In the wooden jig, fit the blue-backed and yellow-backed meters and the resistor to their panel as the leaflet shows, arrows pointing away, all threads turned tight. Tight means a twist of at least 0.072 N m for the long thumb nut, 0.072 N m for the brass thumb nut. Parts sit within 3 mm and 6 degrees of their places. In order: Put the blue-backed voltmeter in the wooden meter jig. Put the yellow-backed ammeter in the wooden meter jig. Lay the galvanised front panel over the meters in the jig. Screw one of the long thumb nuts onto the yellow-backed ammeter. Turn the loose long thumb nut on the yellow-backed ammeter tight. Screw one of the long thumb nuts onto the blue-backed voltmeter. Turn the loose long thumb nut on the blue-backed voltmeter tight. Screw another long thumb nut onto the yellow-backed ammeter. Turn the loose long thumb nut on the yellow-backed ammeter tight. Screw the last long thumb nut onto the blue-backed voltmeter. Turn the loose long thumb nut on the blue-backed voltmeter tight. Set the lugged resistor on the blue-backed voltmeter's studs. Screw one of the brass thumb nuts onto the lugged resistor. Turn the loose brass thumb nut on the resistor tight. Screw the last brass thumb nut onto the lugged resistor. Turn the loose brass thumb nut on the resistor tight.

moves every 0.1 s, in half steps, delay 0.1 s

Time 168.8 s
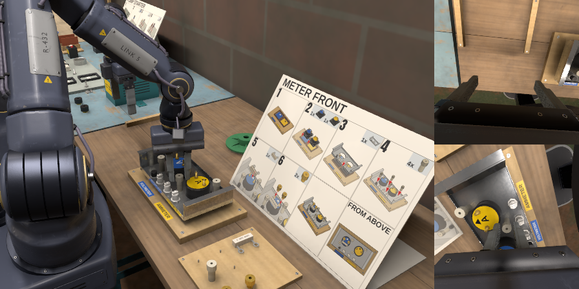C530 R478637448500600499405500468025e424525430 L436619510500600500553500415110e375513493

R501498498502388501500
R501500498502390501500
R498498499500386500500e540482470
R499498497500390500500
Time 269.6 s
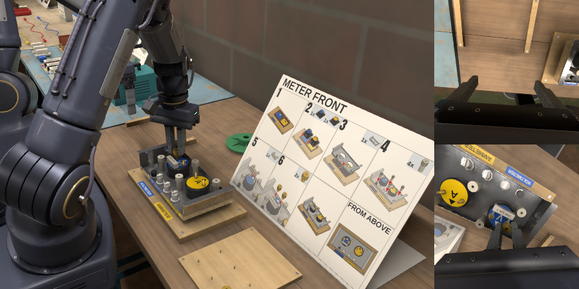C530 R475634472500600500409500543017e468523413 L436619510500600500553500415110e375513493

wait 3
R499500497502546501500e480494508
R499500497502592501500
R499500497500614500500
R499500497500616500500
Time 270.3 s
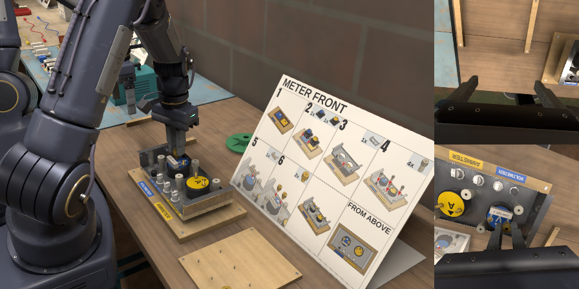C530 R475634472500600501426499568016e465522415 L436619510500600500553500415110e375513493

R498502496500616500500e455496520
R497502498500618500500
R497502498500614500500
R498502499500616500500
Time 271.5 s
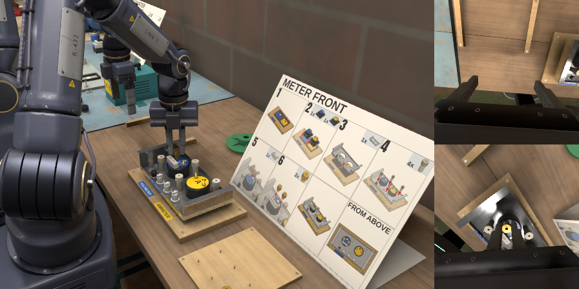C530 R475634472500600501600500492016e438522427 L436619510500600500553500415110e375513493

R498502499500614500500
R498502499500614500500
R498502499500616500500e452528530
R498502499500614500500
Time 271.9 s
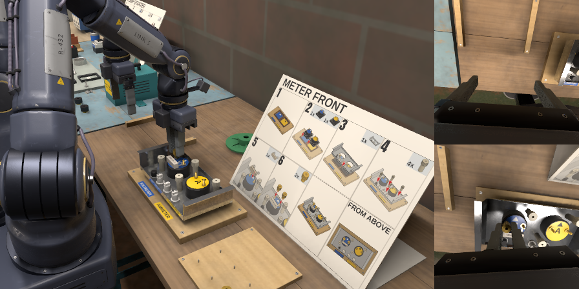C530 R475634472500600500562500421016e428526432 L436619510500600500553500415110e375513493

R498502499500614500500e453534529
R498502499500614500500
R498502499500614500500
R499502497500616500500e459540528
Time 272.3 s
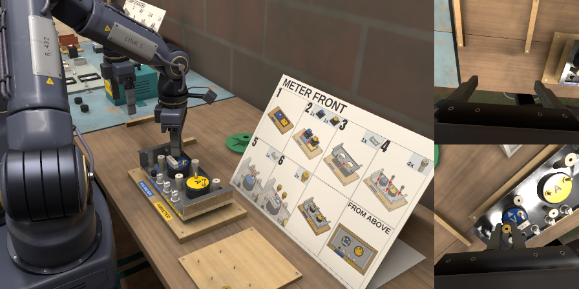C530 R475634472500600500485500401016e419532437 L436619510500600500553500415110e375513493

R499502497500616500500
R499502497500616500500
R499502497500614500500e467542523
R498502496500606500510
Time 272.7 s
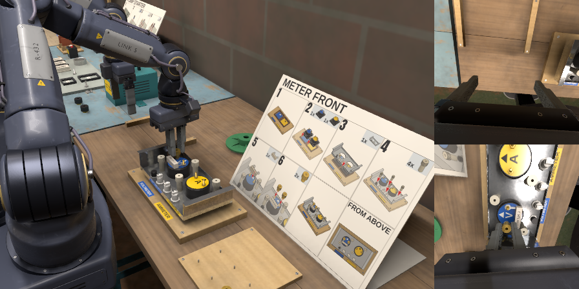C530 R475634472500600501417500444016e412540442 L436619510500600500553500415110e375513493

R498502496500558500508
R498502496499500502500
R498502496499444502500
R499500497500406500500e522472486
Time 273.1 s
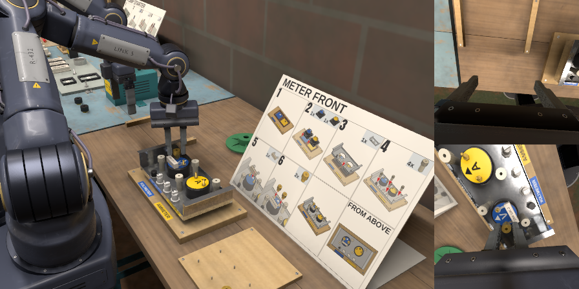C530 R475634472499600501401500484026e408544444 L436619510500600500553500415110e375513493

R499498497501388498500
R499498497500388500500
R499498497500388500500e534464479
R498498499500388500500
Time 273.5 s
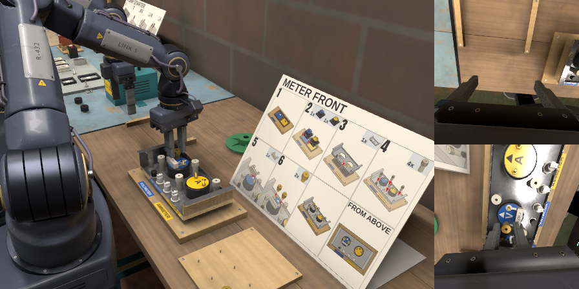C530 R475634472500600500436500423024e414537441 L436619510500600500553500415110e375513493

R498498499500386500500
R499498497502388501500e540470477
R501500496502388501500
R499500497500388500500
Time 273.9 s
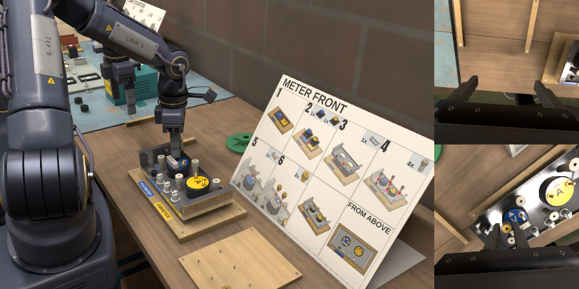C530 R475634472500600500512500401024e422530436 L436619510500600500553500415110e375513493

R500498500501388498500
R501498498503388499500e543478476
R501498496502386501500
R498498496500388500500
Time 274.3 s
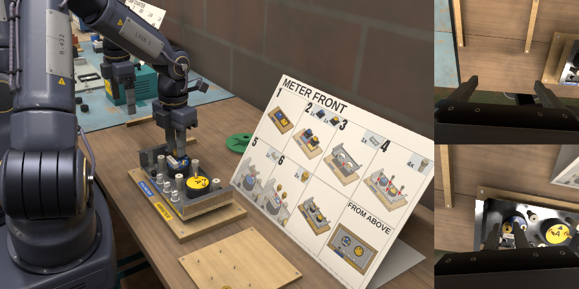C530 R475634472500600501580500440024e431525431 L436619510500600500553500415110e375513493

R498498499500390500500
R499498497500388500500e544490479
R501498498500388500500
R499498497500386500500
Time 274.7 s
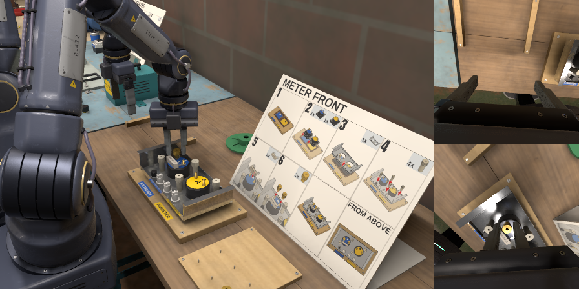C530 R475634472499600500599501515024e440522426 L436619510500600500553500415110e375513493

R498498499502386501500
R499498497502388501500e542496481
R499498497501388498500
R499500497501388498500
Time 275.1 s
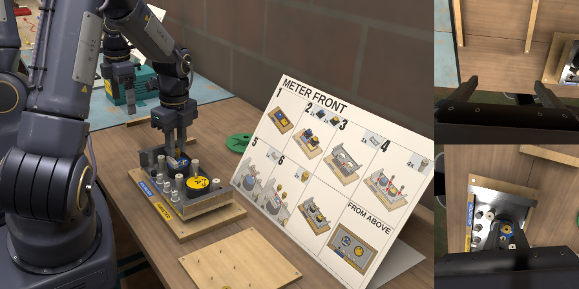C530 R475634472499600500558500582024e450521421 L436619510500600500553500415110e375513493

R499500497500388500500
R501498498502386501500e541504482
R498498499502386501500
R498498499500390500500
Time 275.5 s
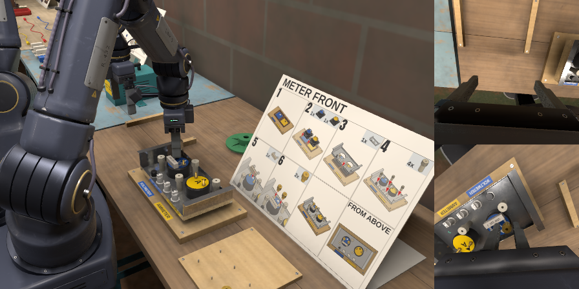C530 R475634472500600500481500598024e458521418 L436619510500600500553500415110e375513493

R499498497500390500500
R499498497500394500475
R499500497502426501500
R498500499500466500500e506502499
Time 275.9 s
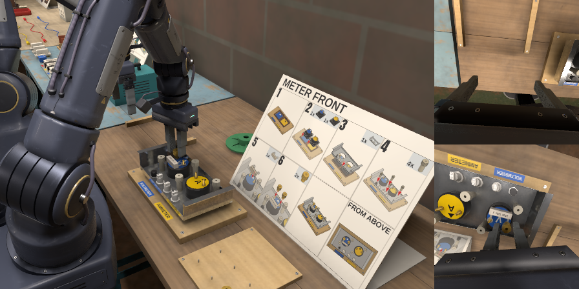C530 R475634472500600500413500550024e468523414 L436619510500600500553500415110e375513493

hold
hold
hold
hold
hold
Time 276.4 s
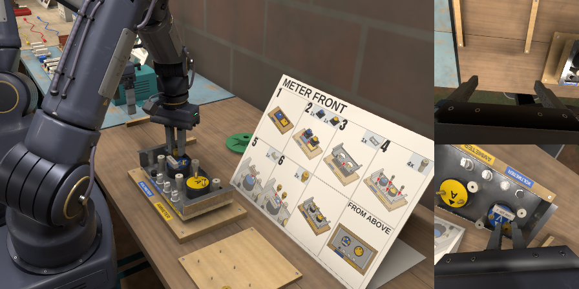C530 R475634472500600500410500543017e467523414 L436619510500600500553500415110e375513493

R499500497500544500500
R499500497500590500500
R499500497500612500500
R499500497500614500500e458492519
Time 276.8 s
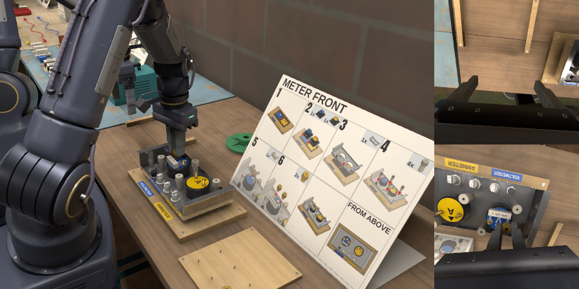C530 R475634472500600500434500575017e465522415 L436619510500600500553500415110e375513493

R499500497500612500500
R498500499500612500500
R498502499498612499500
R498502499498614499500e452500523
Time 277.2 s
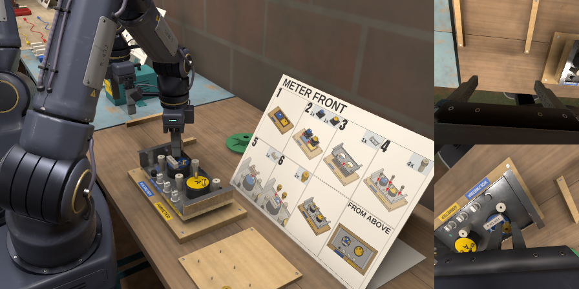C530 R475634472499600500508500600017e457521418 L436619510500600500553500415110e375513493

R499502497498614499500
R499502497500614500500
R499502497500612500500e454506524
R498502499498614499500
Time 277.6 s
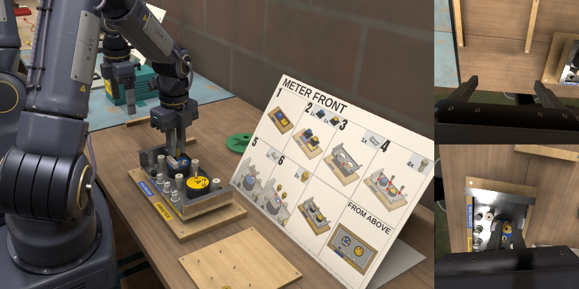C530 R475634472499600501578500562017e448521422 L436619510500600500553500415110e375513493

R498502499498610499500
R498502499500610500500
R498502499500614500500e453516526
R498502499500612500500
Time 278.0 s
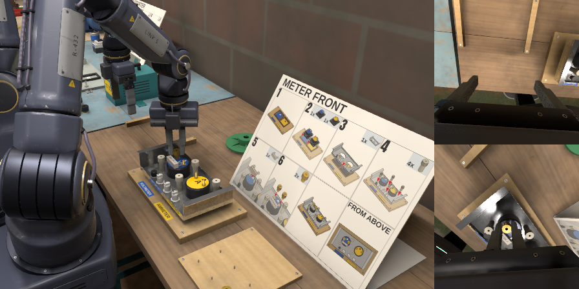C530 R475634472500600500599500488017e439522427 L436619510500600500553500415110e375513493

R498502499500590500500
R498502499500568500500e470514518
R498502499500558500500
R497502498500552500500
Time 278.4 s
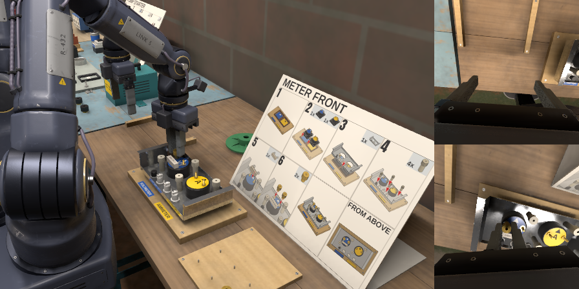C530 R475634472500600500575500434017e431525431 L436619510500600500553500415110e375513493

R497502498500540500500
R497502498500526500500
R499498497500488500500
hold
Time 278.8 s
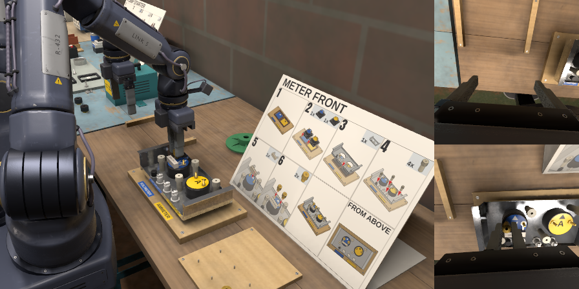C530 R475634472500600500556500417017e427527432 L436619510500600500553500415110e375513493

hold
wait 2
R498498499500498500510
hold
hold
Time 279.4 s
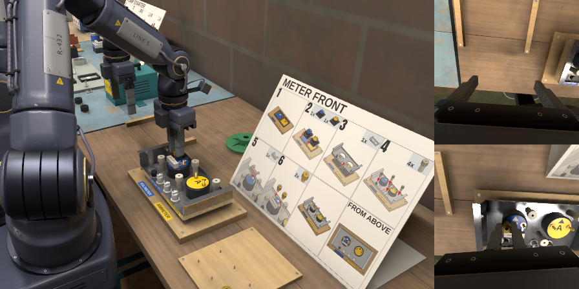C530 R475634472500600500564500423017e428526432 L436619510500600500553500415110e375513493

hold
hold
hold
R501490496
R501474496
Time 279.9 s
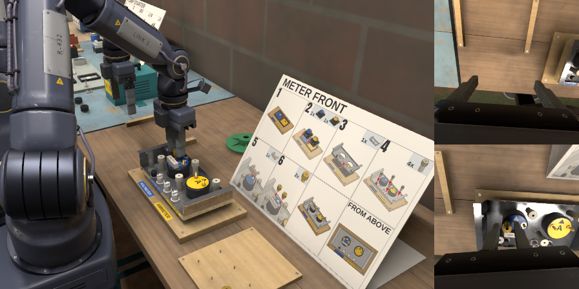C530 R475634472500600500565500424027e428526432 L436619510500600500553500415110e375513493

R505462479500498500500
R515460447500492500500
R526470416500486500504e514464444
R532484398500484500500e524464441
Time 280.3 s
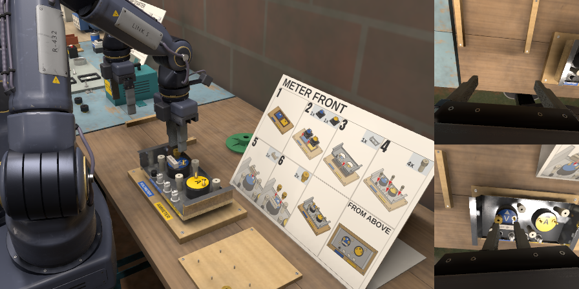C530 R477627465500600500567500426027e429522426 L436619510500600500553500415110e375513493

R532496391500482500500e530468438
R532500386500482500500e537470436
R532502386500482500500e535474435
R534500387500482500500e535478435
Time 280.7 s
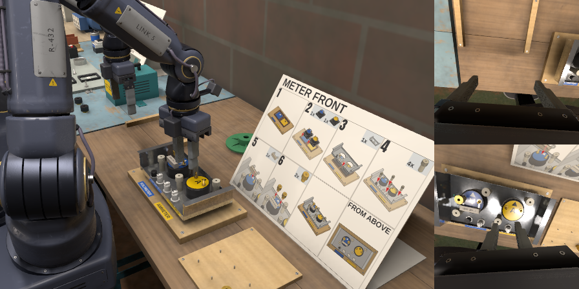C530 R484626443500600501576501435031e435515412 L436619510500600500553500415110e375513493

R534500387497480501500e535482432
R535500386498480499500e536486427
R532500386498482499500e532488425
R532500386498482499500e529492426
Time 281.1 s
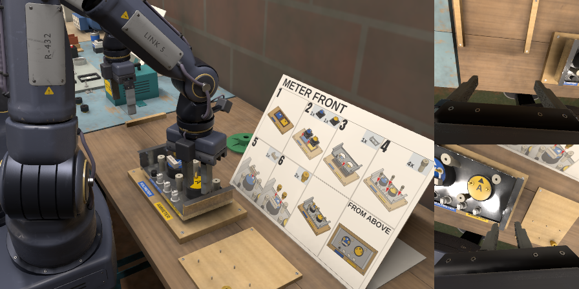C530 R491626420500600501585501447031e442511398 L436619510500600500553500415110e375513493

R535500386498482499500e527496426
R535500386498480499500e523500424
R533502389498482499500e520504429
R534506387498482499500e522508437
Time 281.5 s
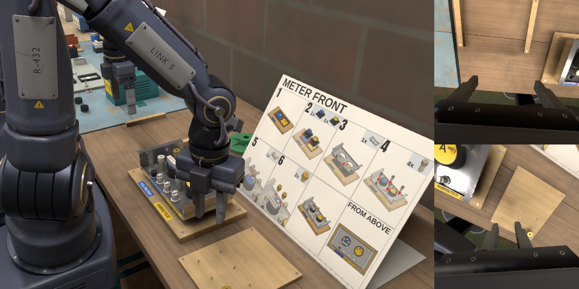C530 R498626397500600501591501459031e448509381 L436619510500600500553500415110e375513493

R530520404498484499500e530508477
R524540429498488499500e548510529
R516558453497492501500e566514560
R508558471
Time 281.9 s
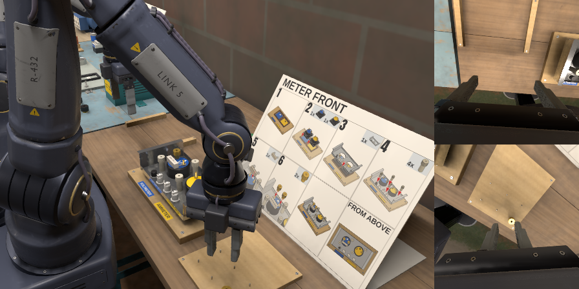C530 R503633380500600501595501468031e454511375 L436619510500600500553500415110e375513493

R502546487
R499528494
hold
hold
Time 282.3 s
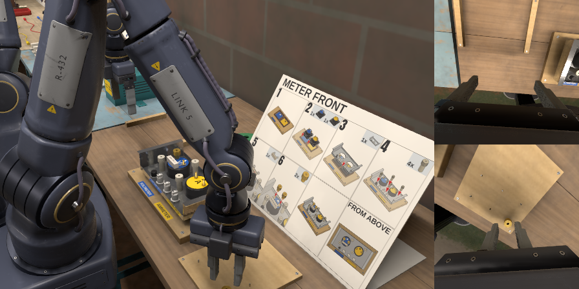C530 R504641377499600500595501469031e465514382 L436619510500600500553500415110e375513493

hold
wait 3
R499498502
hold
hold
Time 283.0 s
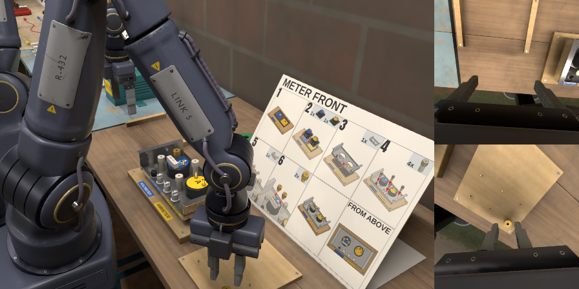C530 R504641377499600500595501469031e465514382 L436619510500600500553500415110e375513493

hold
R499508494
R498516489
R497526491
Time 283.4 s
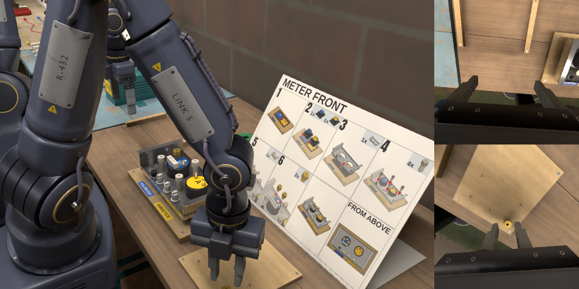C530 R504642377499600500595501469031e466515382 L436619510500600500553500415110e375513493

R499530494
R499528497
R498518499
hold
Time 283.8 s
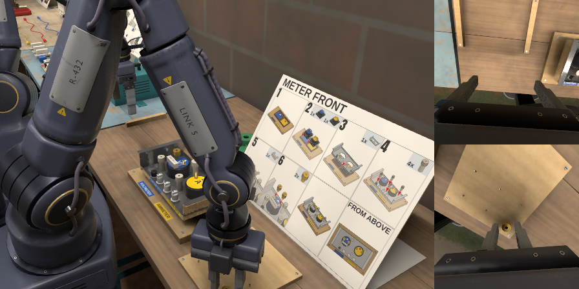C530 R504648376499600500595501469031e472517383 L436619510500600500553500415110e375513493

hold
hold
R500500500501500498469
hold
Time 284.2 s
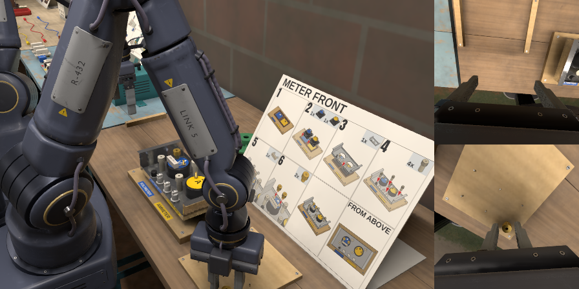C530 R504648376499600500595500469031e473518383 L436619510500600500553500415110e375513493

hold
hold
hold
hold
hold
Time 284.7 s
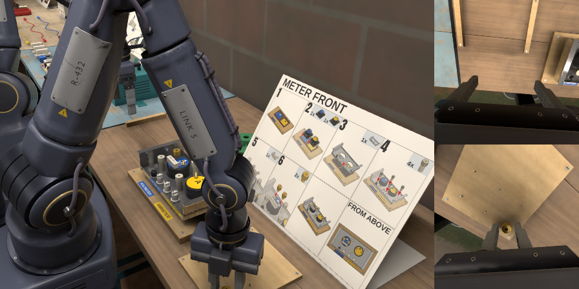C530 R504648376500600500595500469028e473518382 L436619510500600500553500415110e375513493

hold
hold
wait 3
R498482499500496500500
R498460499500492500500
